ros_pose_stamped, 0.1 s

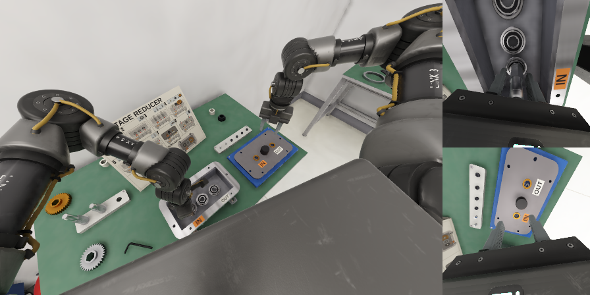R 431 -380 187, 0 0 -100, -68 -73 0, 52. L 293 37 61, 0 -1 -100, -100 4 0, 40. Base. Camera 116 -28 665, 53 -22 -82, -38 -92 0
right_pose: {position: {x: 0.4305, y: -0.3801, z: 0.1870}, orientation: {x: -0.931, y: 0.366, z: 0.002, w: 0.001}}
right_gripper: {position: 0.0518}
left_pose: {position: {x: 0.2933, y: 0.0369, z: 0.0610}, orientation: {x: 0.691, y: -0.722, z: 0.004, w: 0.002}}
left_gripper: {position: 0.0397}
base: {forward: 0.0000, left: 0.0000, turn_left: 0.000}

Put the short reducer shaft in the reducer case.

right_pose: {position: {x: 0.4306, y: -0.3800, z: 0.1870}, orientation: {x: -0.931, y: 0.366, z: 0.002, w: 0.001}}
left_pose: {position: {x: 0.2934, y: 0.0368, z: 0.0629}, orientation: {x: 0.692, y: -0.722, z: 0.004, w: 0.002}}
base: {forward: 0.0002, left: 0.0000, turn_left: 0.000}
